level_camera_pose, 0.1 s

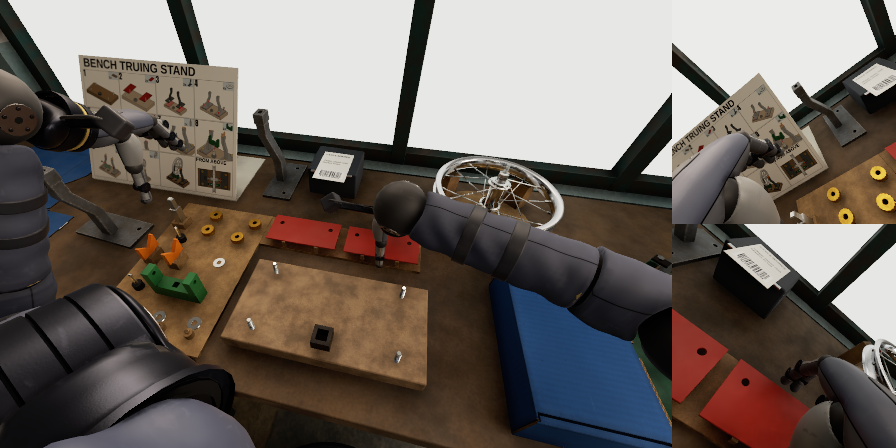R 96 464 404, 0 100 1, 21 -1 98, 85, tips 15 -3 124, 23 97 125, 6 97 125, -10 40 66, -22 39 60. L -292 291 416, 3 98 21, -15 21 -97, 96, tips 15 12 123, 21 -106 124, 4 -106 125, -13 -107 122, -28 -104 102. Base. Head 34 45. Camera 492, 0 71 70, 100 0 0
R524616351500600501521499598085t500500500i500500500m500500500r500500500l500500500 L427573354503598521485521403096t500500500i500500500m500500500r500500500l500500500 B500500500 E500500

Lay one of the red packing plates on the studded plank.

R524616351500600501521499598075t500506500i500495500m500495500r500500499
